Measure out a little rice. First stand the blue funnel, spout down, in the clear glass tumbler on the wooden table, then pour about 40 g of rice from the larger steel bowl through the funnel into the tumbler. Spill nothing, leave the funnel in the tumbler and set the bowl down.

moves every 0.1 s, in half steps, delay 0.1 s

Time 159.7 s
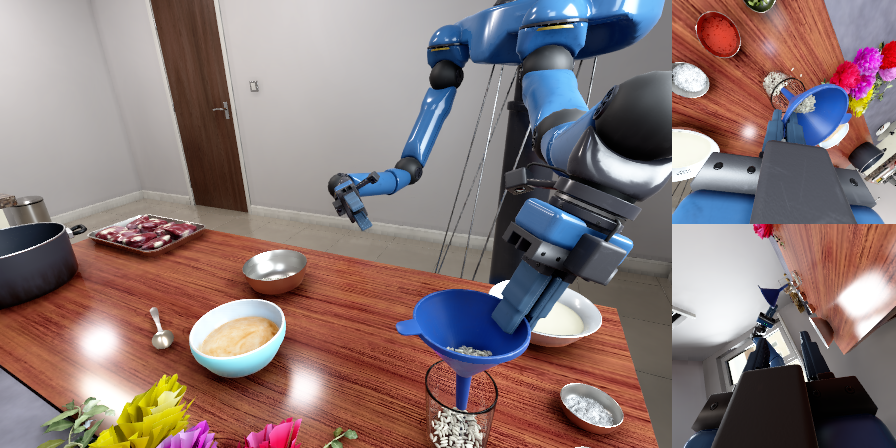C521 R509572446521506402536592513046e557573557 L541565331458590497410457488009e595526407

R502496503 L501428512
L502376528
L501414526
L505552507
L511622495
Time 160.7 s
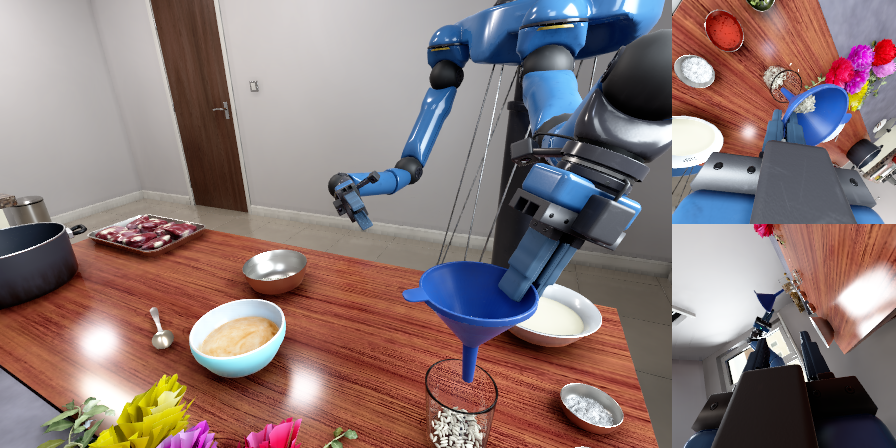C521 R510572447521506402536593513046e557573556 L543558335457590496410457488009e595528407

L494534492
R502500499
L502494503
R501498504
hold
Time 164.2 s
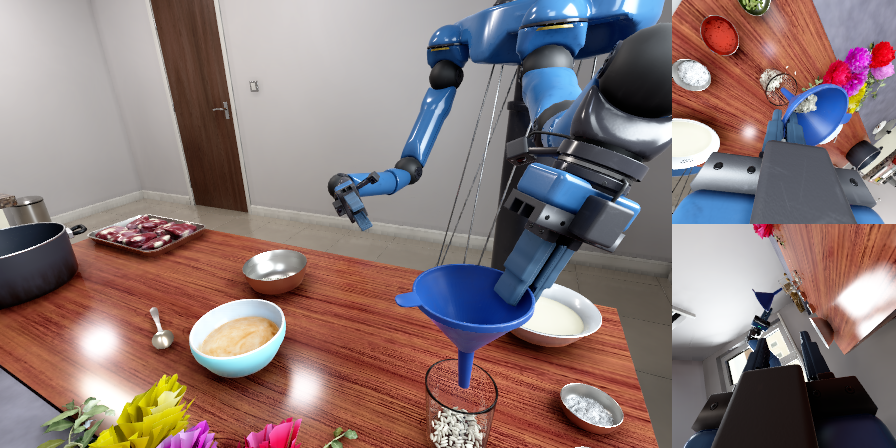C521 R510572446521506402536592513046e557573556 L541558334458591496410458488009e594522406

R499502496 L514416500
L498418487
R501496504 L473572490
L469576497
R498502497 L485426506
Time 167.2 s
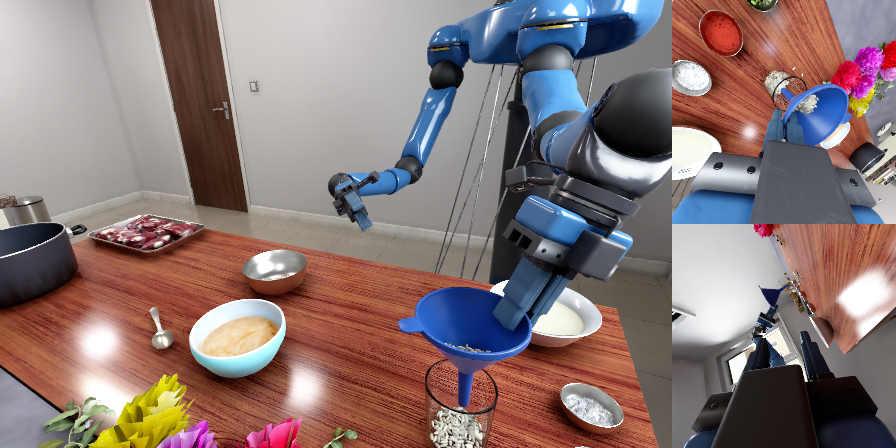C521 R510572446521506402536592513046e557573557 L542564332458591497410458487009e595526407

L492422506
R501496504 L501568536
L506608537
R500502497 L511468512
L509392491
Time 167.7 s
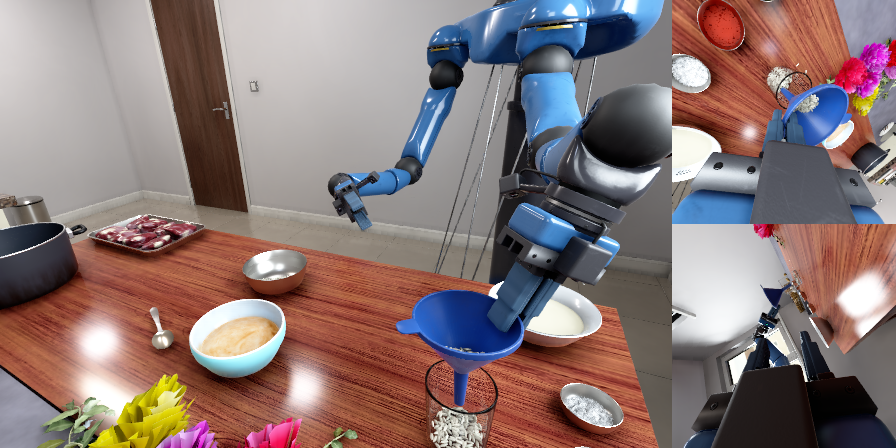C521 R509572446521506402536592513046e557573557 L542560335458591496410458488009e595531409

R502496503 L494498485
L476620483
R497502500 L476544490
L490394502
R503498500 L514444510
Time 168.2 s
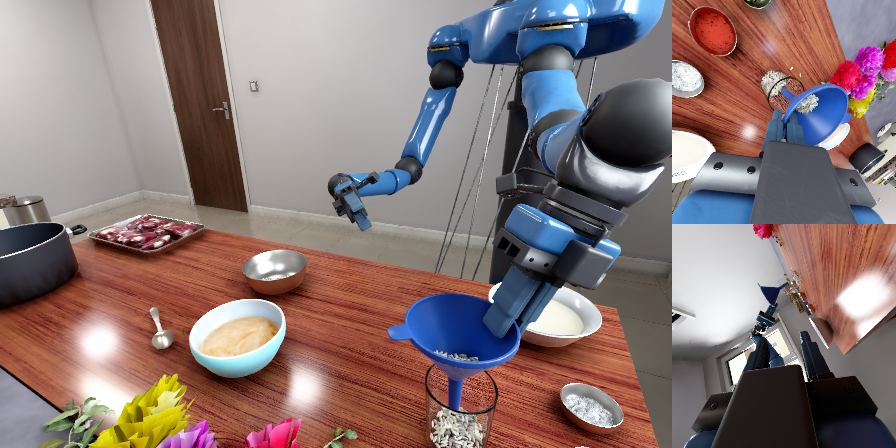C521 R509573445521506402536592514046e557573556 L539555332458591496410458488009e593522406

L539596510
R501498502 L531558495
R498502494 L506406484
L484446502
R501498504 L474596528
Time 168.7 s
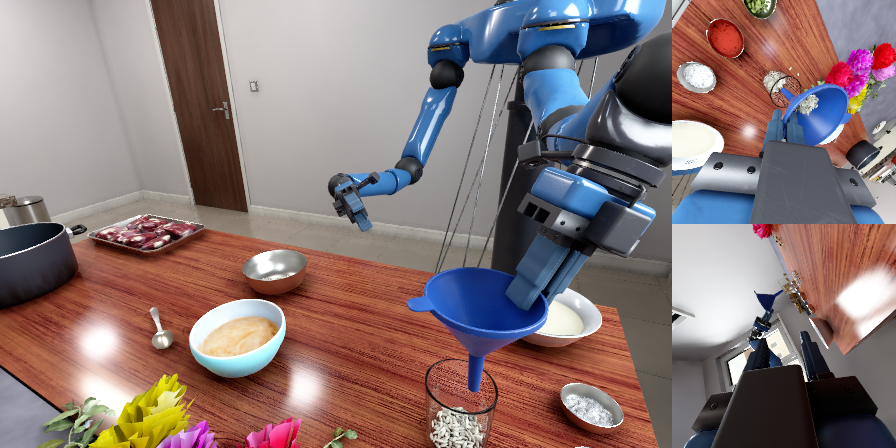C521 R510572445521506402536592514046e557573556 L543552331458590496410457488009e596524406

L482556527
R499500498 L502402510
L511426492
R504496502 L508568477
R501500502 L501608470
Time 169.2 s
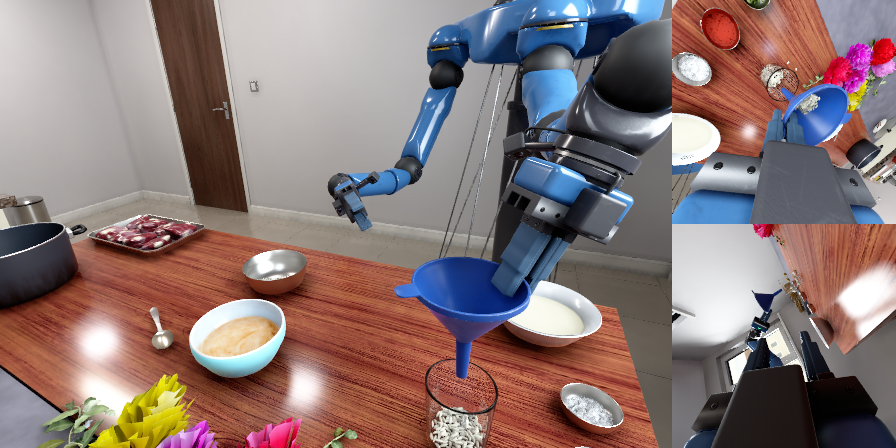C521 R510572446521506402536593513046e557573556 L541556334458591496410458488009e594526407

L492474481
L493384500
R501496504 L509486523
R502496506 L523614533
L521536512
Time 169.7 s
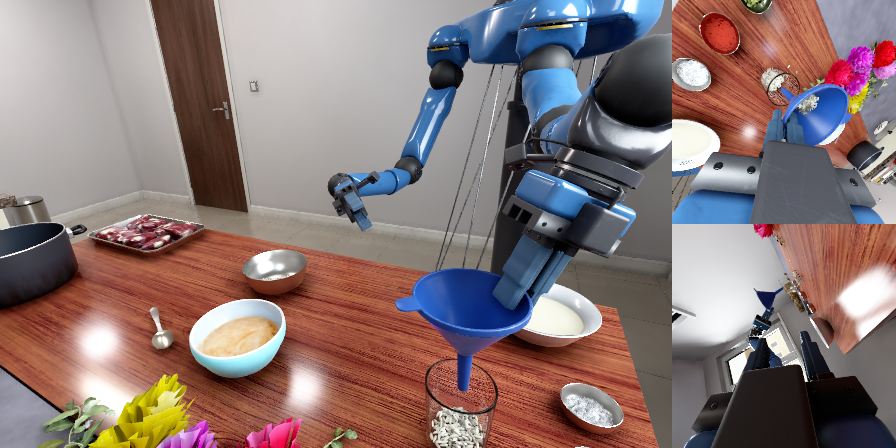C521 R510572446521506402536593513046e557573556 L542560334458591496410458488009e594524406

L511390492
R501498502 L497434492
L484574502
R500500503 L484600502
L493544497
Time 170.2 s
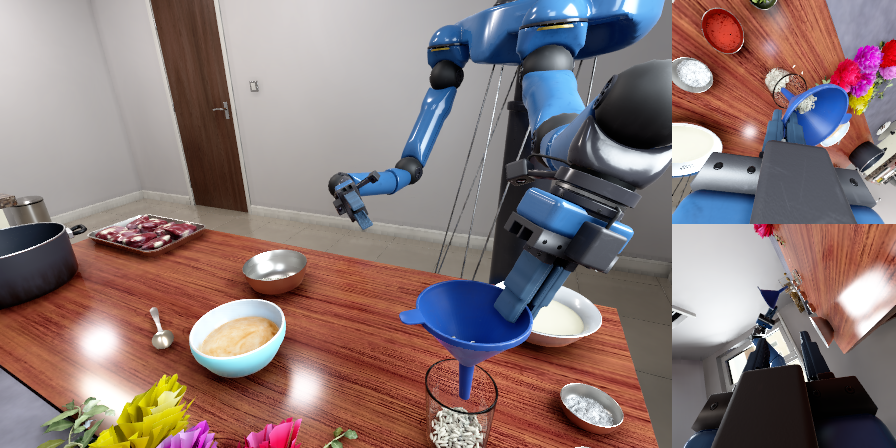C521 R510572447521506402536592513046e557573557 L541565334458591497410458488009e595530408

hold
R501498502
hold
hold
R500500500 L500502500
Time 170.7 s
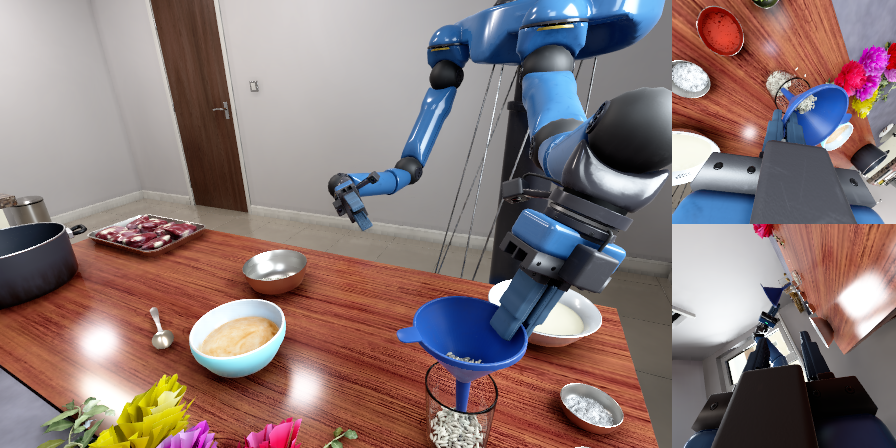C521 R510572446521506402536592513046e557573556 L541566334458591496410458488008e595530408

L500496500
L505436507
L511372512
L502452503
L487594485
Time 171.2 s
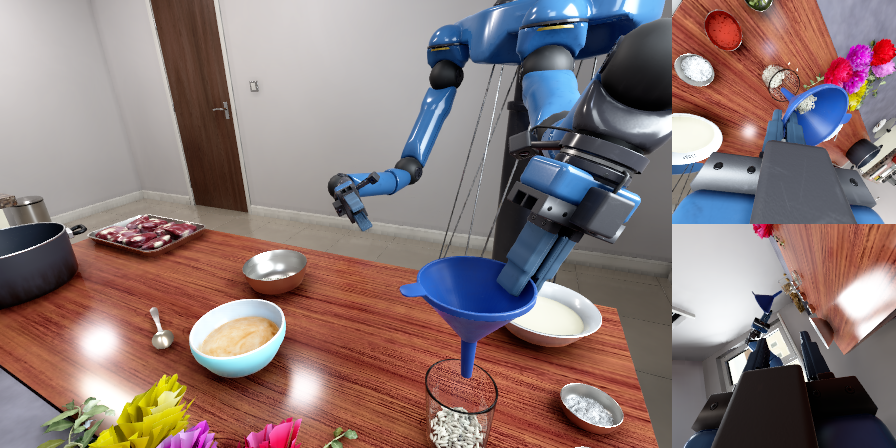C521 R510572446521506402536592513046e557573556 L542550334458591495410458488008e595526407

L479600481501500502500
L481446491
L500400507
R502494506 L530538518
L537594511
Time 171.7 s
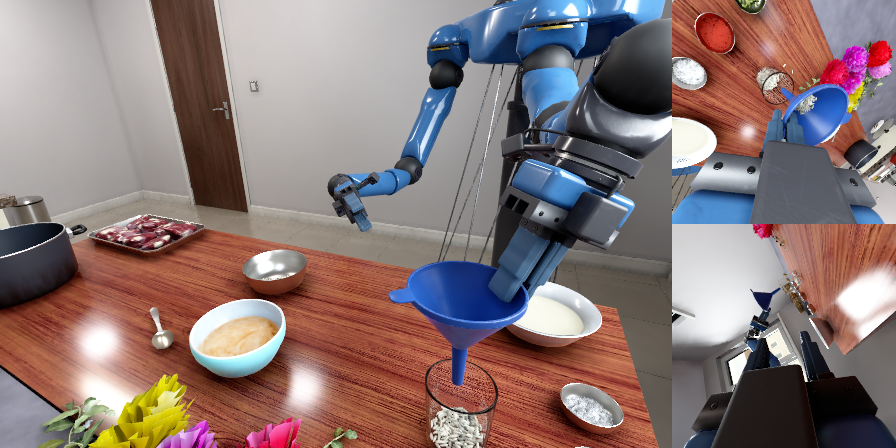C521 R509572446521506402536592513046e557573556 L540554333457590495410457488009e593522406

R500502497 L516462488
L494410487
R500498503 L476542514
L474594528
R500500500 L490460517
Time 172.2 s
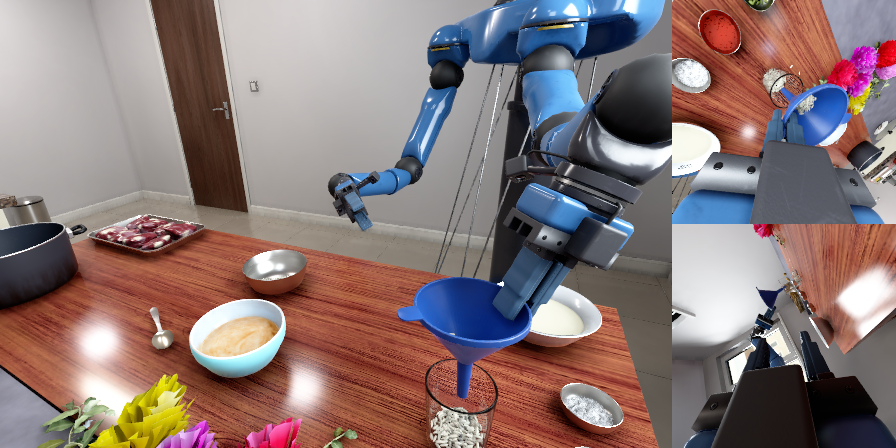C521 R510572446521506402536593513046e557573556 L541563335458591497410458488009e595527407

R502500496 L509406499
L516536481
R501498502 L510602473
L497476478
L490394497
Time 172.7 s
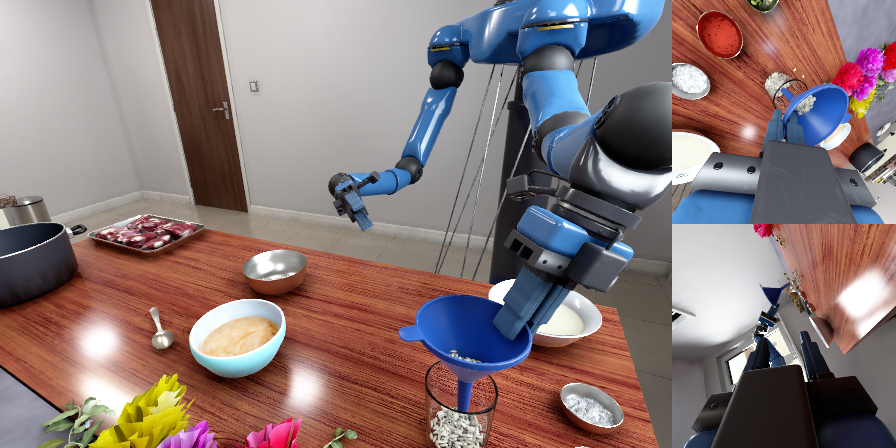C521 R510572446521506402536592513046e557573556 L542564331457590497410457487009e595527407

R501498504 L503498525
L518622539
R502500499 L518546519
L511396492
R500498500 L494442487
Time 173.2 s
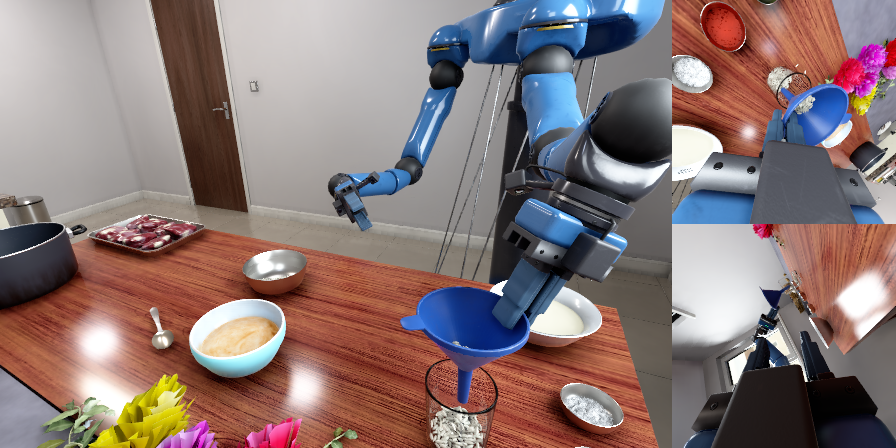C521 R510572446521506402536592513046e557573557 L543560335457590496411457488009e596533409

L471596494
R498500501 L470558499
L486406505
R502498499 L514448502
L538600498
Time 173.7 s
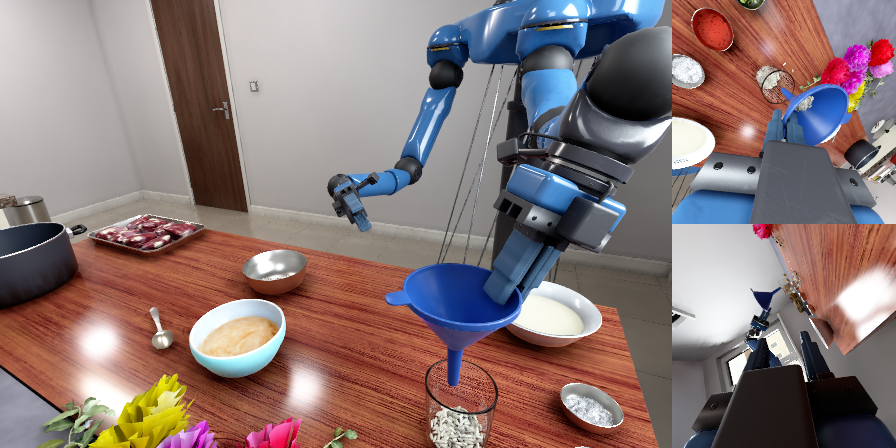C521 R509572446521506402536592513046e557573556 L540553333458591496410457488008e594524407

L528558488
R499502496 L502404482
L486440505
R501498504 L483596539
L491570533
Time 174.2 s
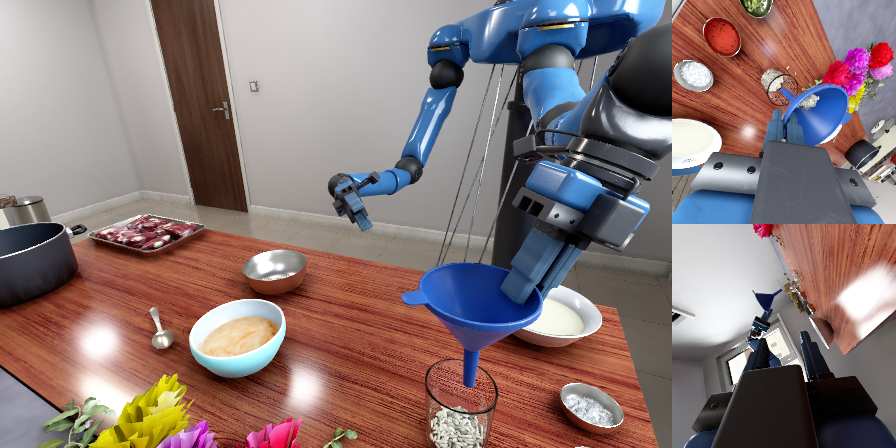C521 R510572446521506402536592513046e557573556 L541562335458590496410457488008e595530408

R499500498 L506410508
L508416487
R502496503 L499560478
L492610474
R498502497 L486478483
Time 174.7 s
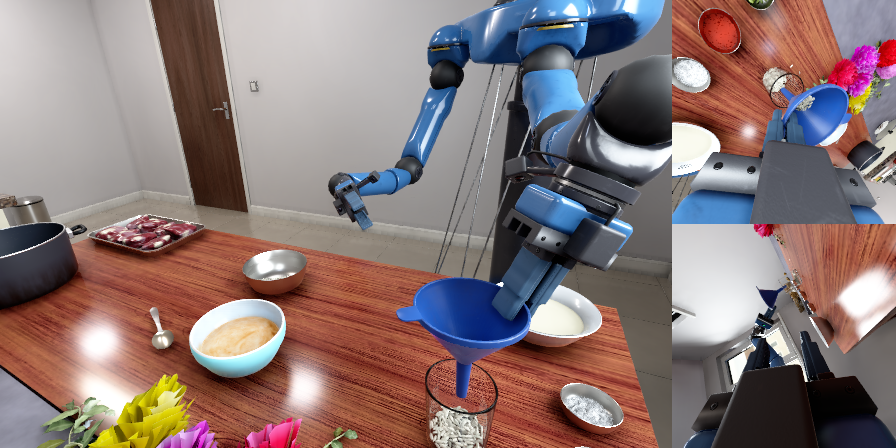C521 R510572446521506402536593513046e557573556 L541563333458590497410458487008e595527407

L491388501
R502496503 L515492521
L533612526
L525524504
R499502496 L505394487
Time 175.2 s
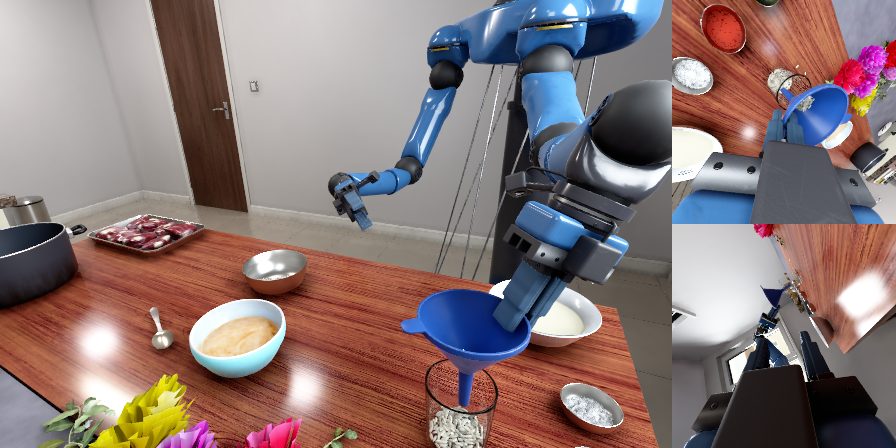C521 R510572447521506402536592513046e557573556 L544566335458590497410457487008e596532409

R500500500 L483470497
L467602516
R500500500 L476528514
L498398504
R502498499 L518472490
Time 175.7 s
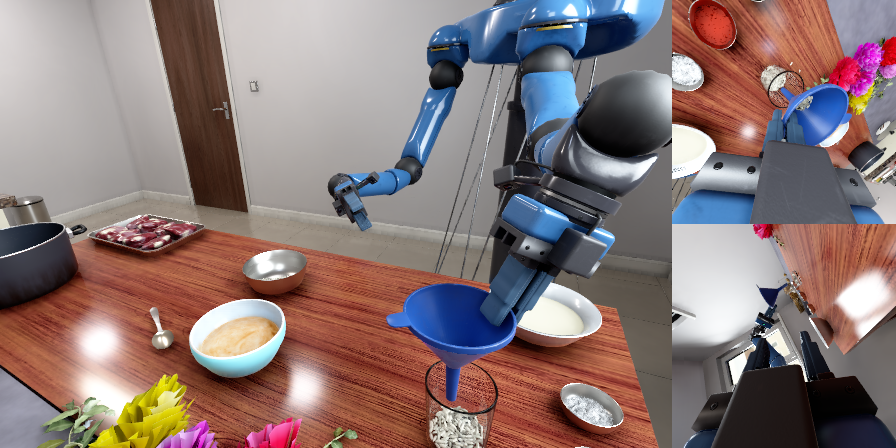C521 R509573446521506402536592513046e557573557 L539558335457590496410457488008e594529409

L527602479
L511528478
R498500497 L491394487
R500498500 L493454515
L503600539
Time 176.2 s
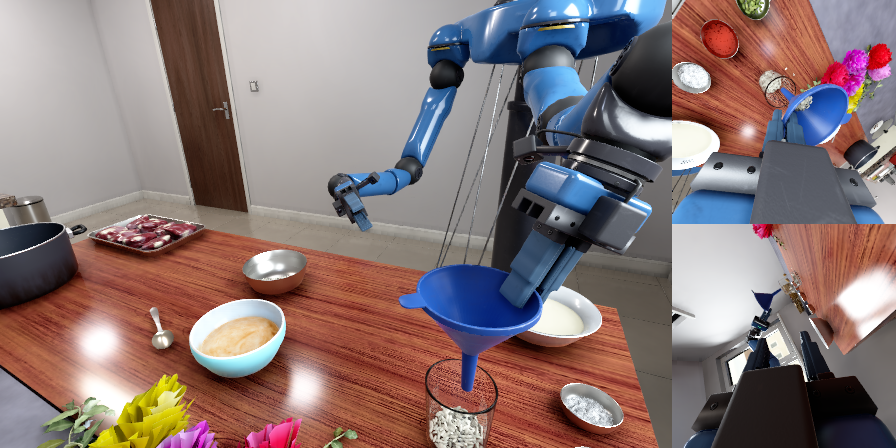C521 R510572446521506402536592513046e557573556 L541553332458590496410457488008e594522406

L509586530
R499502496 L512428504
L504406488
R502496503 L486544483
L475602486
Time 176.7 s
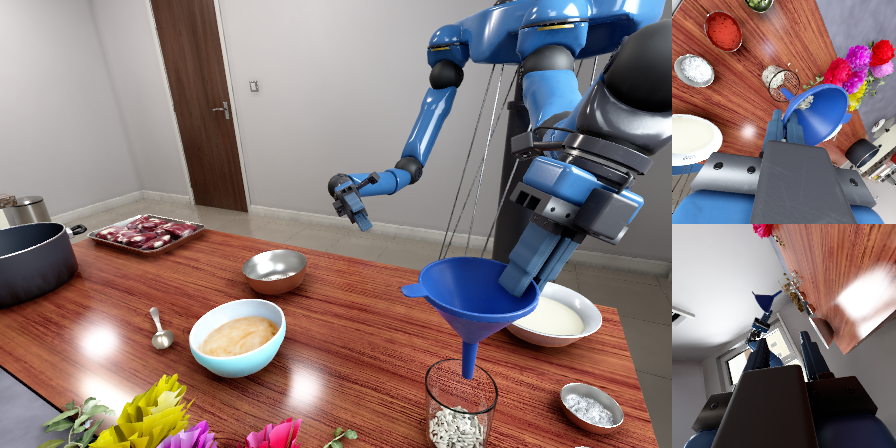C521 R510572446521506402536593513046e557573556 L541559333457590496410457488008e595527407

R496502498 L479472495
L498400504
R502496503 L529522509
L539598504
R502500499 L519480489
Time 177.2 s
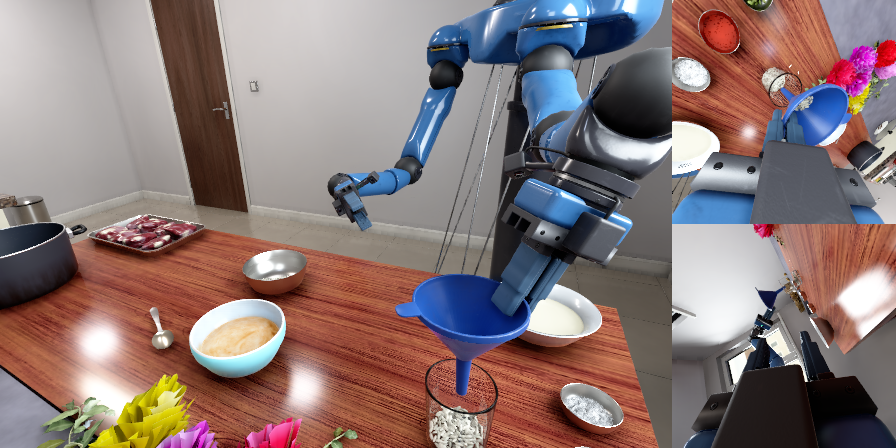C521 R509572447521506402536592513046e557573556 L543563334458591496410458487008e595527407

L495404489
L477522516
R501498504 L476598532
L492478520
L509398499
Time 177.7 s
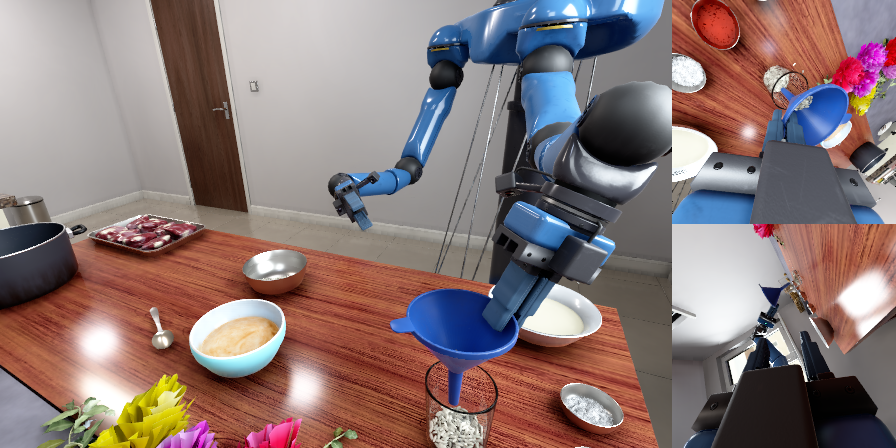C521 R509572446521506402536592513046e557573556 L540564336458590497410458488008e594531409

R502498503 L512508482
L506614471
R499502498 L494518477
L488386494
R500498503 L503456518
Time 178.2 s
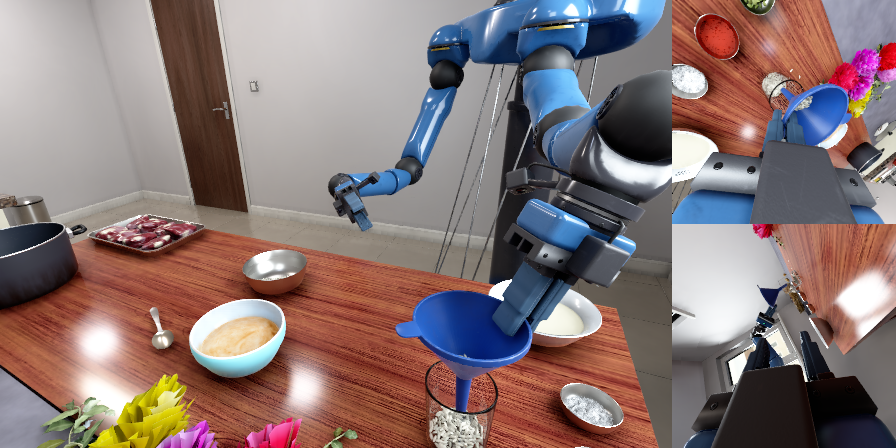C521 R510573445521506402536592514046e557573557 L540558330457590496411457488009e595524406

L521604534
R500500500 L524576520
L515416494
R502498499 L502408489
L487542499
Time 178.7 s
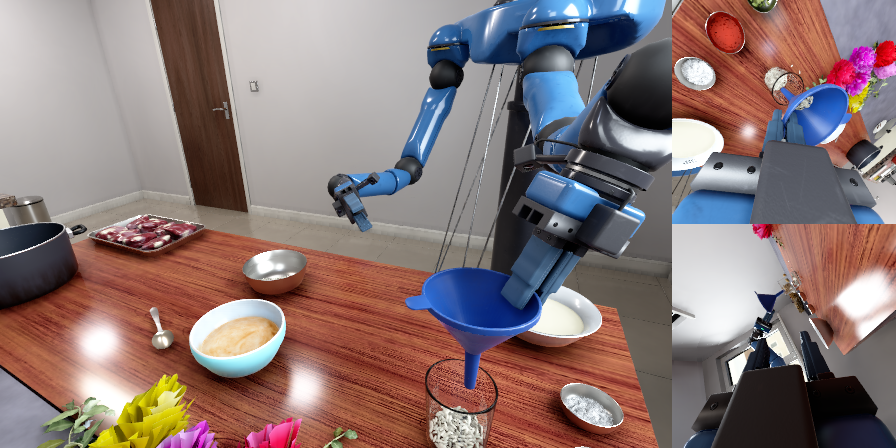C521 R510572445521506402536592513046e557573556 L544552333457590496410457487008e596526406

R500498503 L482606503
L490562497
R500502497
L503498500
hold
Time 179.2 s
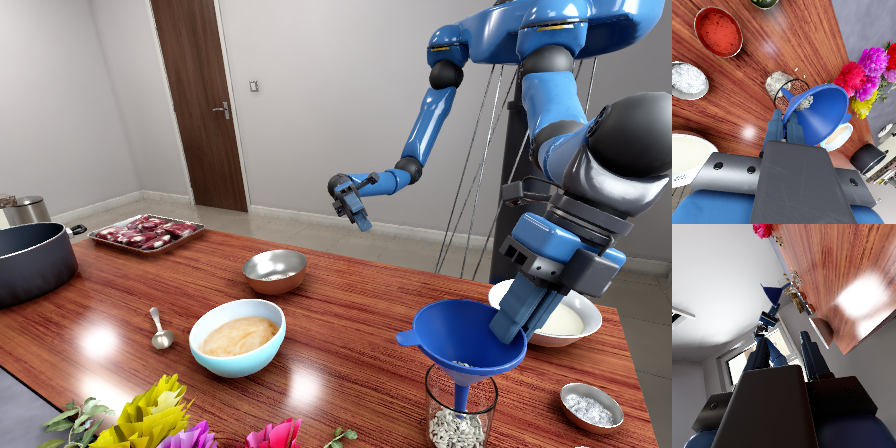C521 R510572446521506402536592513046e557573556 L541566333457590496410457488008e595530408

hold
R500500500
hold
hold
R500498500 L507420507
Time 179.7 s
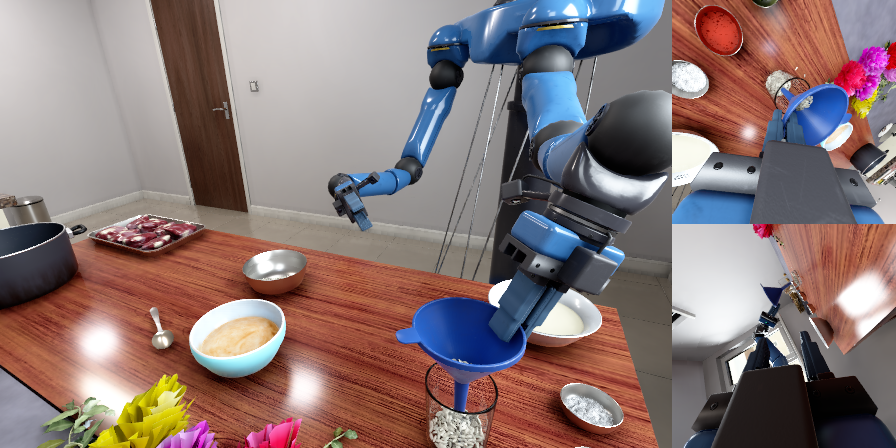C521 R510572446521506402536592513046e557573556 L541566334458590496410457488008e595530408

L511368512502500499500
L500468500
L483610483
L479586481500500500500
L484426494
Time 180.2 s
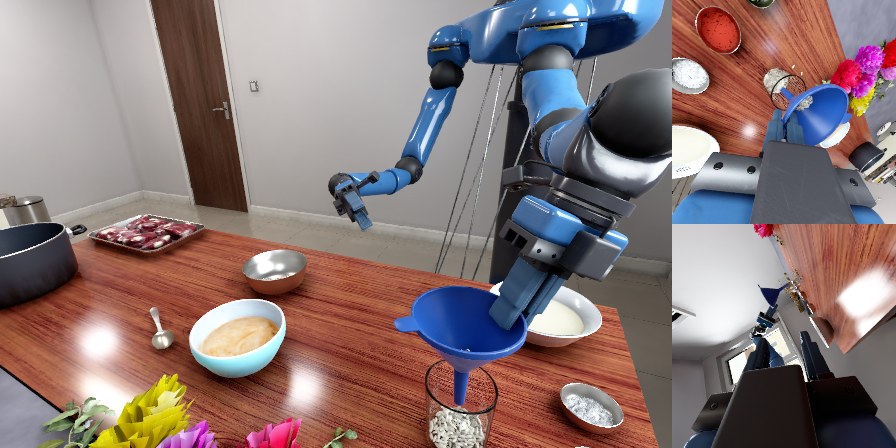C521 R510572446521506402536592513046e557573556 L540565333458591498410458487008e594526407

R501498502 L503408508
L531556517
R502498503 L536588509
L515446487
L490418490
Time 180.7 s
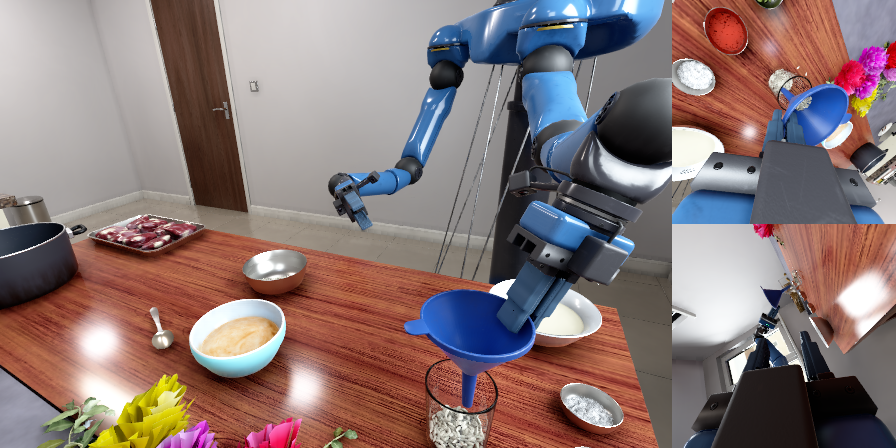C521 R510572446521506402536592513046e557573557 L544562333458591497410458487008e596531408

R501498504 L474560518
R499498506 L475586527
L493442515
L509412496
R502496503 L517554478
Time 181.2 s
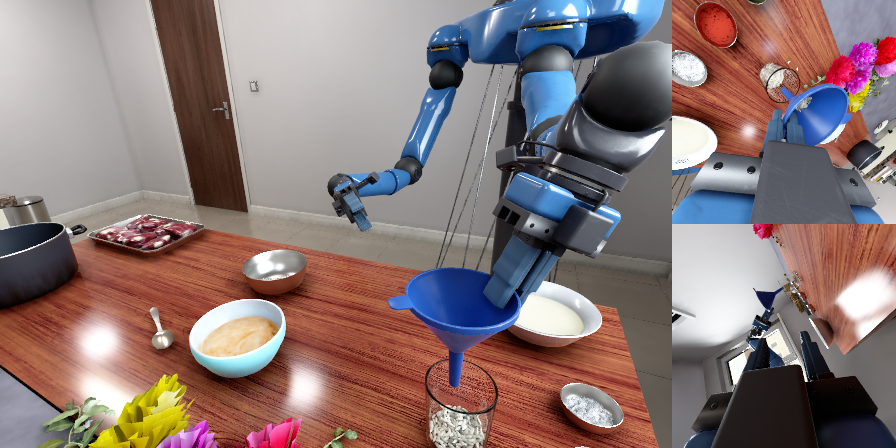C521 R509572446521506402536592513046e557573556 L540553335458591496410458488008e594528408

R502498503 L509596471
L493458480
L490398500
R501498504 L505510528
R501498504 L518624536
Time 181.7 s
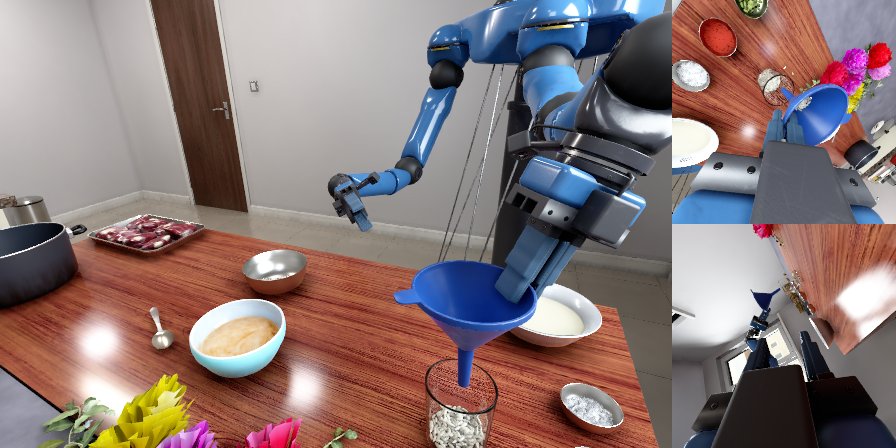C521 R510572446521506402536592513046e557573556 L540552332458591496410458488008e594519405

L519542516
L511392492
R501498502 L492440489
L471596494
R500500503 L470558499
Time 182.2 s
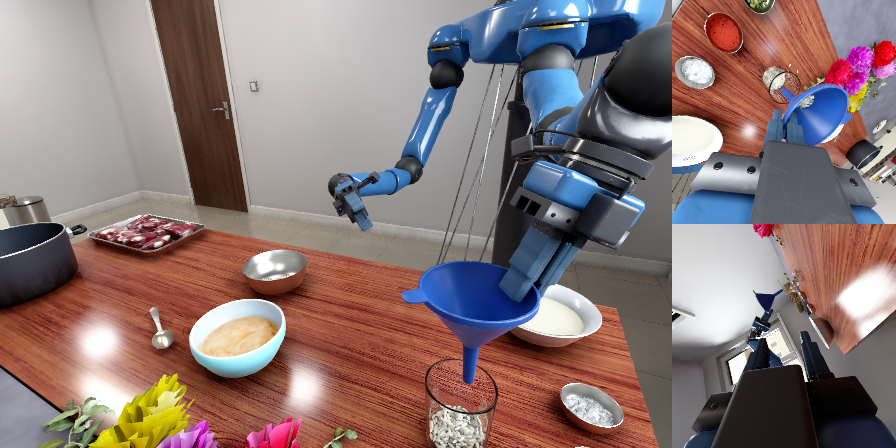C521 R510572446521506402536593513046e557573556 L542558333458591497410458487008e595525406

L488408504
R502498499 L516448501
L538598498
R501500502 L526556489
L500406483
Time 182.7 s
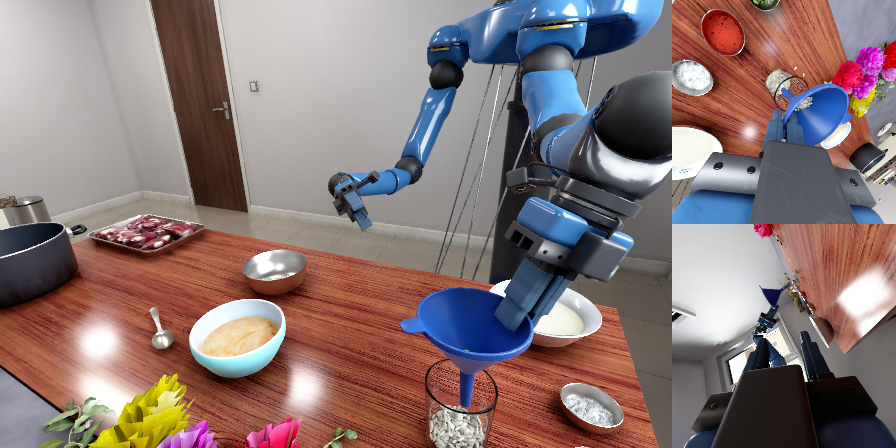C521 R510572447521506402536593513046e557573556 L544566333458591497410458487008e595528407

L485438503
R499496506 L484592536
L491578533
R500502497 L504420509
L509406491
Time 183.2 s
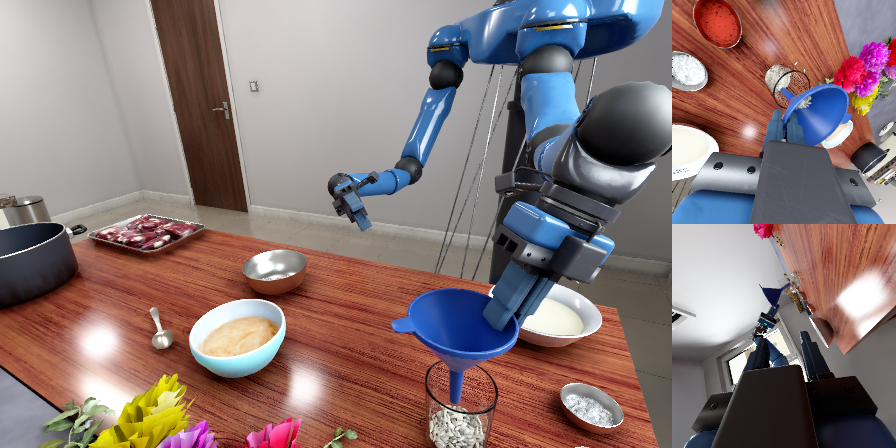C521 R509573446521506402536592513046e557573556 L541556335458591497410458487008e594529408

R502496503 L503538480
L493618473
R499502498 L486506480
L489384498
R501496502 L510456518
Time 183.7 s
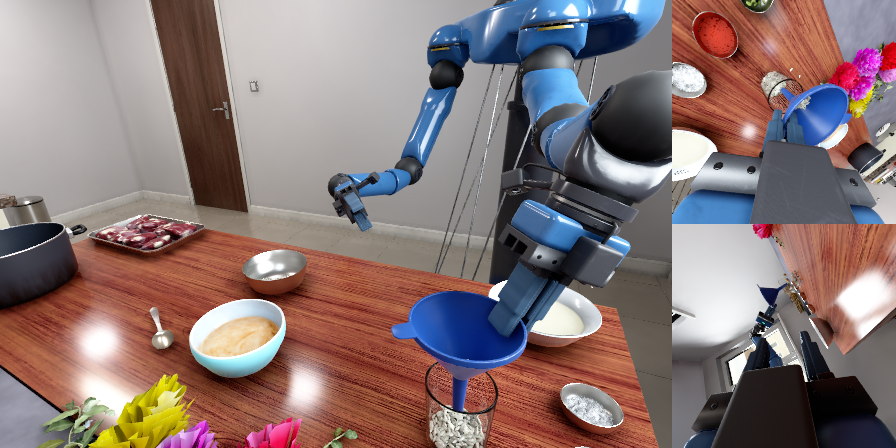C521 R509573445521506402536592514046e557573557 L539558331458591497410458487008e594523406

L531604527
R500500500 L527564510
L511408488
R500500500 L489430491
L469586512
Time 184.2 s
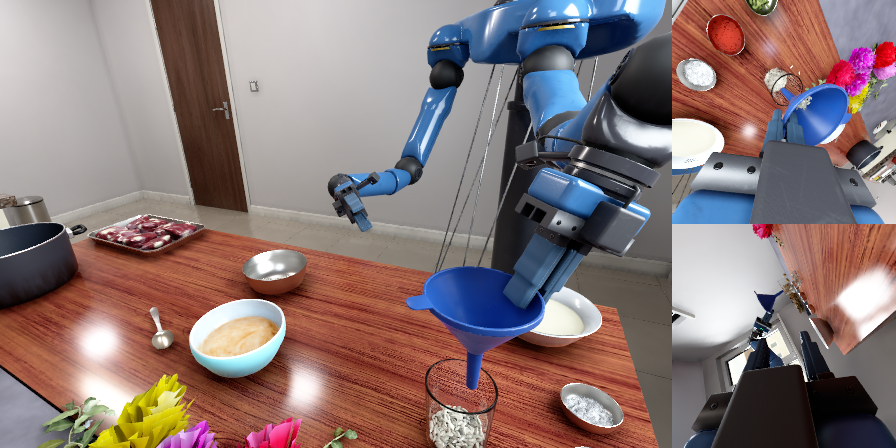C521 R510572445521506402536592513046e557573556 L543553332458591496410458487008e595524406

R500500503 L470568516
L491414509
R502498499 L514436495
L526588482
R501498502 L516568477
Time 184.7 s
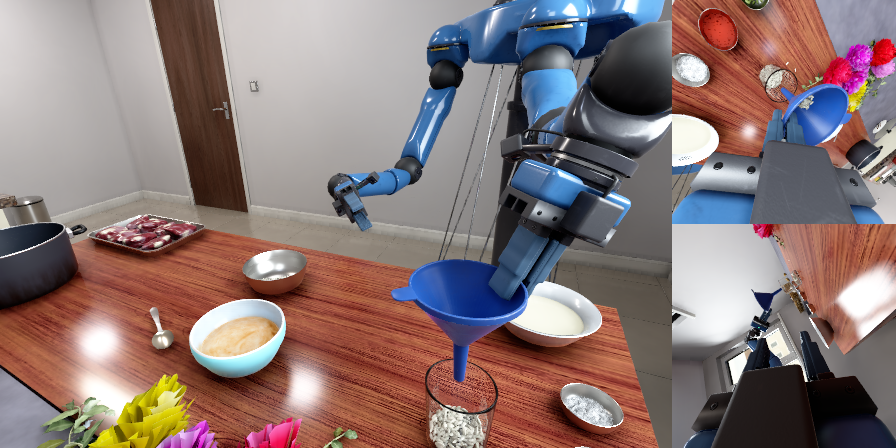C521 R510572446521506402536592513046e557573556 L541557334458591496410458488008e594525407

L496414481
L491422504
R501498504 L500564534
L506614537
L511480512
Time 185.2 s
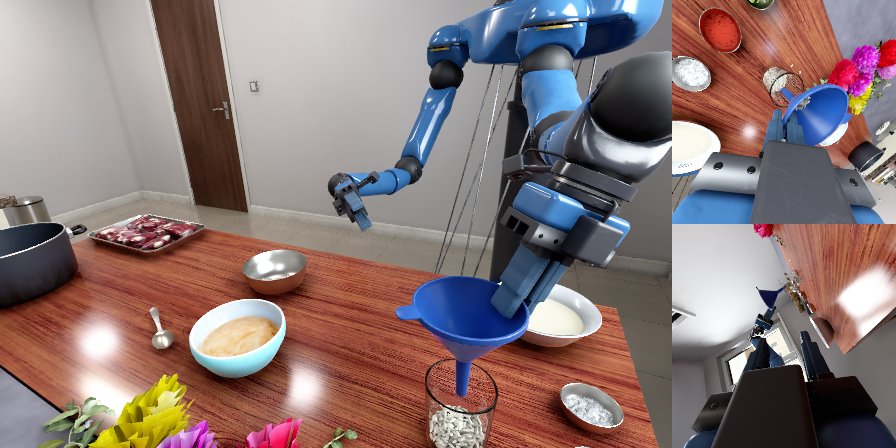C521 R510572446521506402536592513046e557573556 L541563335458591497410458488008e594527407

L510390493
R502496503 L495490486
L477614484
R497502500 L476534490
L488394501
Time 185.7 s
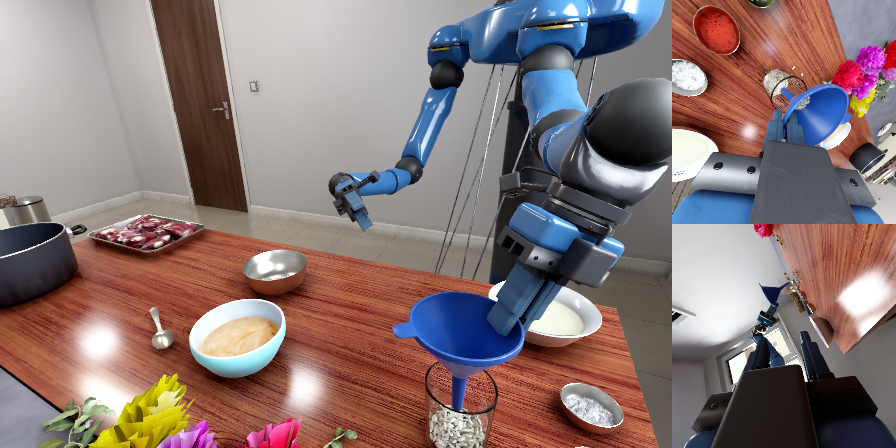C521 R510572447521506402536593513046e557573557 L540566333458591498410458487008e594526407

R501498502 L516460508
L539604510
R502498499 L528546495
R500500493 L503400483
R500500500 L482458503
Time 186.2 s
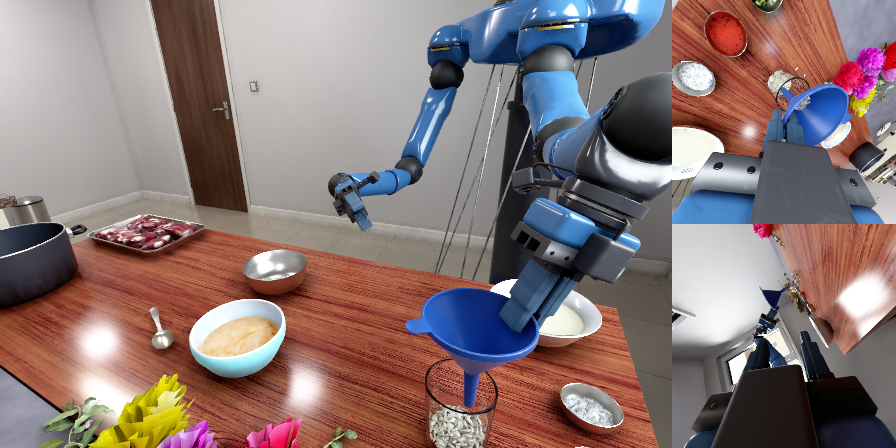C521 R510572446521506402536592513046e557573557 L543558332458590496410458487008e596529407

L476602532
R498500501 L485544528
L502396506
R503498500 L511442488
L509592474
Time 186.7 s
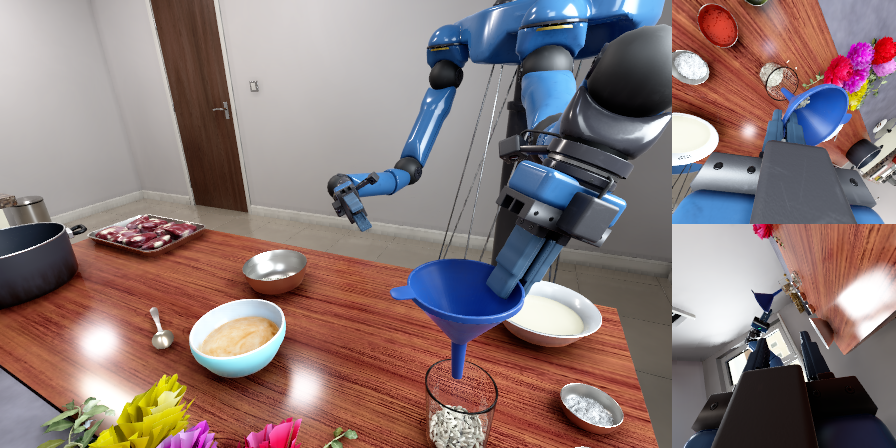C521 R509572445521506402536592513046e557573556 L540551335458591496410458488008e594527408

R500500500 L500586473
L488430484
R500500500 L493402505
L512528528
L525620532
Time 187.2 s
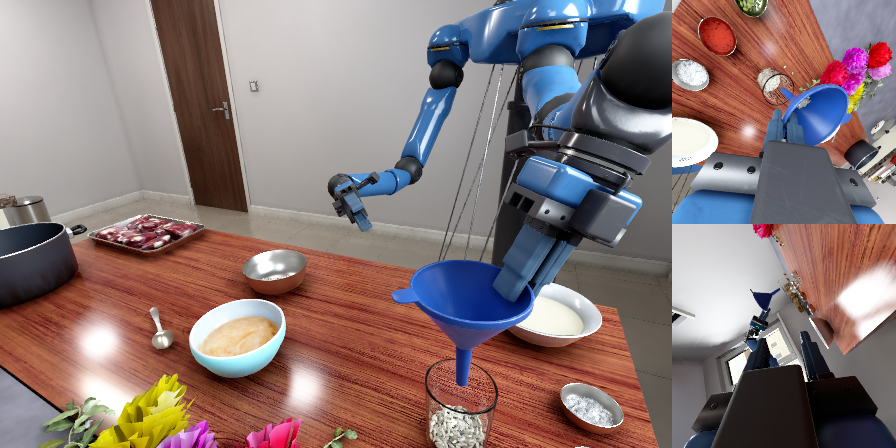C521 R510572446521506402536592513046e557573556 L540553332458591496410458488008e593519405

R499500496 L520516508
L509388489
R501498502 L495450493
L485584503
R498500501 L486600500
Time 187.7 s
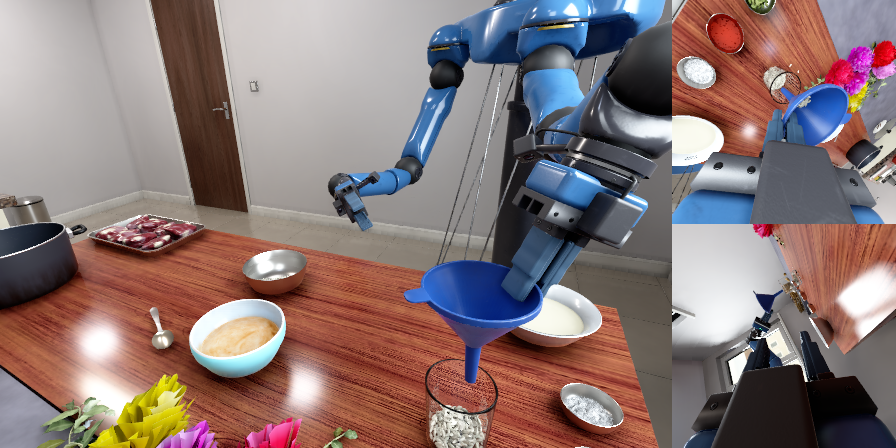C521 R510572446521506402536593513046e557573556 L543557334458591497410458487008e595525406

L495540496
R500500497
L502496503
hold
R501498502 L500500503
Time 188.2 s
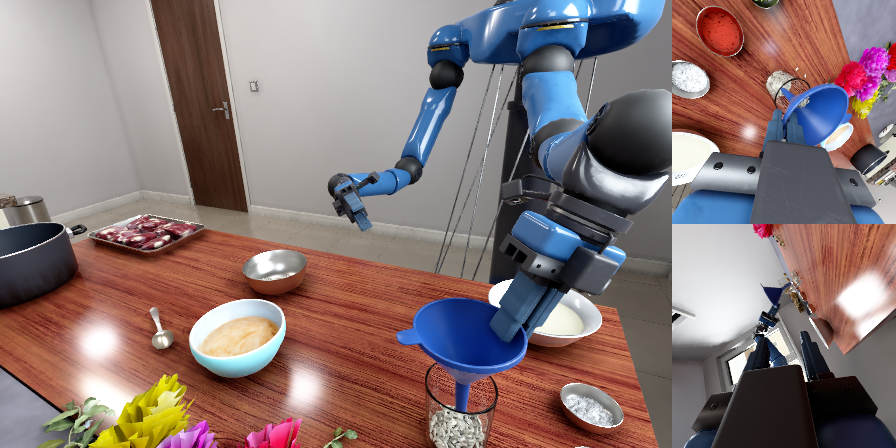C521 R510572446521506402536592513046e557573556 L541566333458591497410458487008e595530408

hold
hold
L507418507498500501500
L512364514
L500472500498500501500
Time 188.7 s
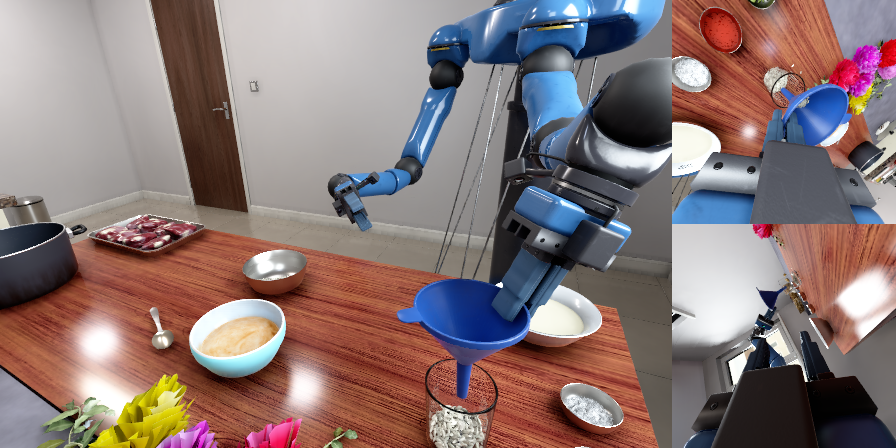C521 R510572446521506402536592513046e557573556 L542551335458591496410458488008e595527407

L482616481
L477566482
L484404494
R501498502 L510428510
L538586520
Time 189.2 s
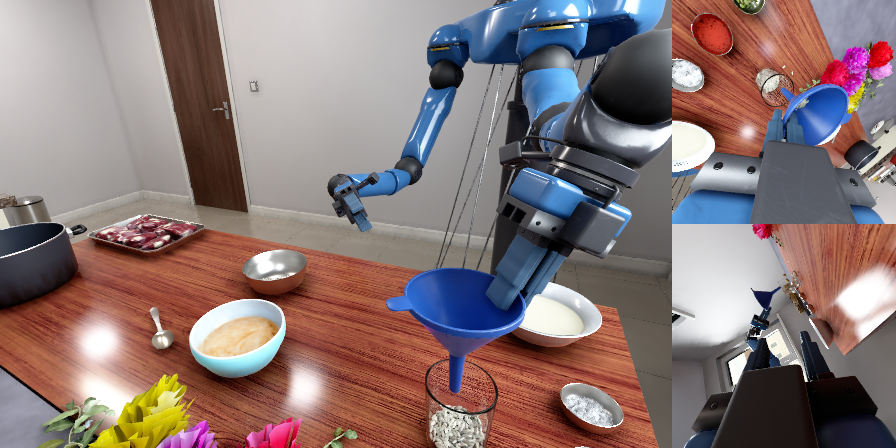C521 R509573445521506402536592514046e557573556 L538551332457590495411457488008e593522406

R501498502 L532572504
L510418483
R500500497 L487436495
L470588523
L475568527
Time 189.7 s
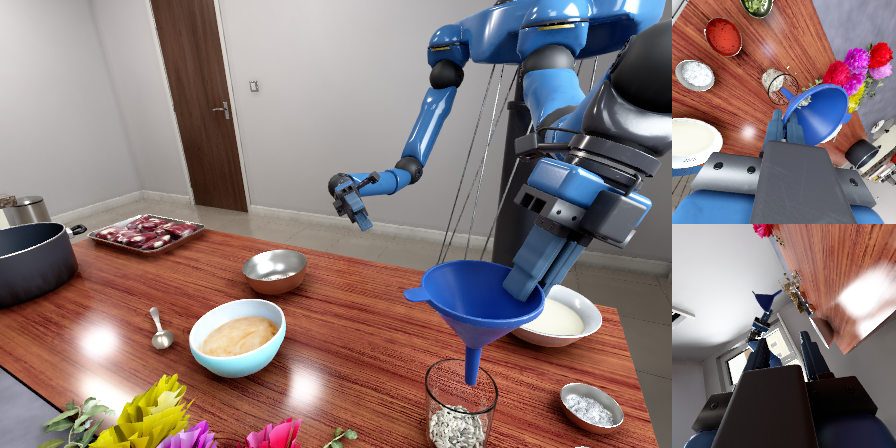C521 R510572446521506402536592513046e557573556 L542556333457590496410457488008e595524406

R498502497 L496412512
L513434491
R504496502 L518588473
L506568471
R499502498 L490414482
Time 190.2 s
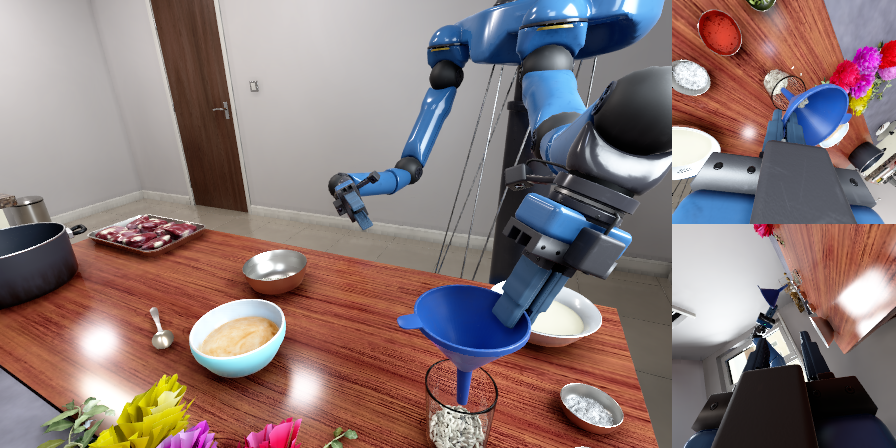C521 R510572446521506402536592513046e557573557 L542563332457590496411457488008e595526407

L493420507
L511562536
L520614535
L517482507
R500500497 L506392488
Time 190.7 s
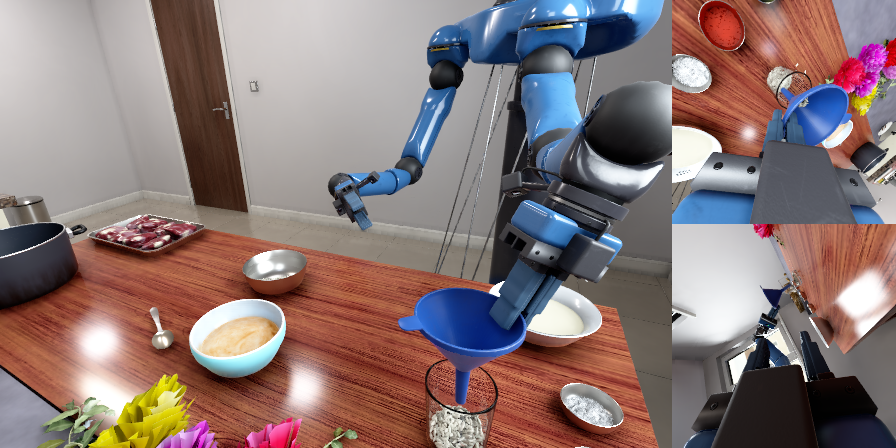C521 R510572446521506402536592513046e557573557 L543564336457590496410457488008e596534410

L482502488
L468602496
R496502498 L474498501
L498400504
R503496500 L527506500
